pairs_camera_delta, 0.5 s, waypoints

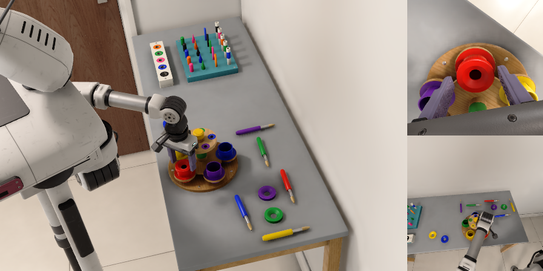R -66 88 1781, 10 73 67, -83 -31 46, 66. Base. Camera 1334, -10 -74 -67

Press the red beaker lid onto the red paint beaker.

position x=-1 y=-4 z=-4 rotation rx=-0.3 ry=-0.3 rz=+0.0 grip=-31 | base forward=+0 left=+0 turn_left=+0.0
